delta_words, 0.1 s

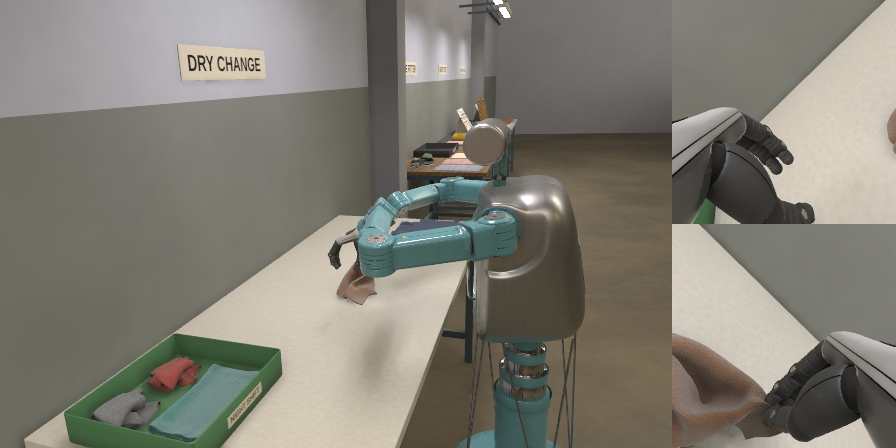R 83 615 1857, -9 100 3, -93 -9 35, 0, tips 14 36 125, 22 51 126, 6 51 126. L 8 560 1557, -10 99 4, 93 11 -35, 44, tips 15 -17 124, 21 -76 125, 4 -76 126. Base. Camera 1539, -1 26 96, 100 5 0

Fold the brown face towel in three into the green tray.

R right 6 down 16 away 17 tipright 1t504530486i497480490m499490495 L right 8 down 11 away 12 tipright 1 close 1t500500500i500500500m500500500 B500500500
